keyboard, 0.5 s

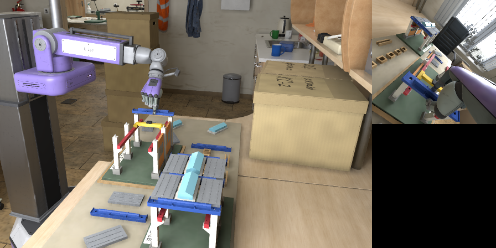R -121 474 1283, -3 100 0, -19 -1 -98, 3, tips 15 30 122, 16 64 123, 7 33 70, -8 29 64, -17 31 57. Base. Camera 673, 1 38 92, 100 -2 0

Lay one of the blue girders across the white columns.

> f7 x3 thumb 0 -3 2 index 0 3 0
